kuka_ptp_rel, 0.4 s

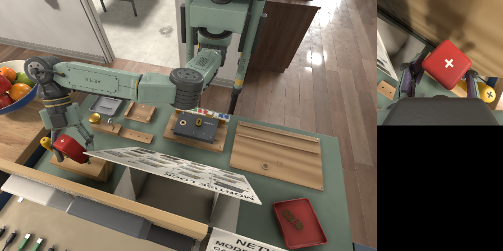R joints -3 109 83 81 110 106 73, 792 -299 155, 55 25 -80, 54 -83 11, 74. Torso joints 605. Base. Camera 931 109 687, -51 -17 -84, -28 96 -2

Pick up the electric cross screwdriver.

PTP_REL {A1 5.48, A2 1.00, A3 1.39, A4 -12.63, A5 -6.32, A6 4.60, A7 -7.18}
